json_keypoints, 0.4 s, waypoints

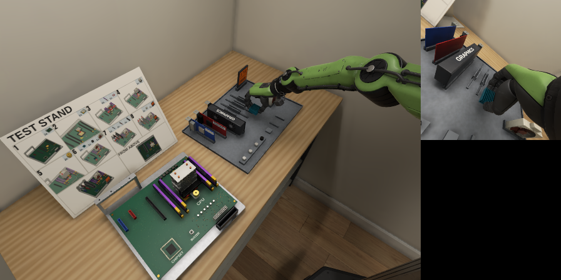R -10 -819 58, -4 -9 -100, 36 -93 7, 30, tips 15 24 124, 24 69 125, 6 69 125, -10 42 56. Base. Camera 500 -301 730, -32 -54 -78, -86 51 0
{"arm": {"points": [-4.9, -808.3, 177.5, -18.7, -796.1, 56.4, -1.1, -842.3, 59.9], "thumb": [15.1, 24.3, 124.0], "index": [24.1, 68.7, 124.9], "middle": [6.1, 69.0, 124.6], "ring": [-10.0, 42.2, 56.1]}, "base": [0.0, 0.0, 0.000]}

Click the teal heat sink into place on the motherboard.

{"arm": {"points": [93.7, -844.1, 224.8, 65.6, -881.7, 113.0, 78.2, -911.6, 125.3], "thumb": [19.4, 63.1, 107.7], "index": [20.9, 48.5, 117.9], "middle": [5.8, 49.5, 116.7], "ring": [-10.0, 42.3, 56.0]}, "base": [0.0, 0.0, 0.001]}
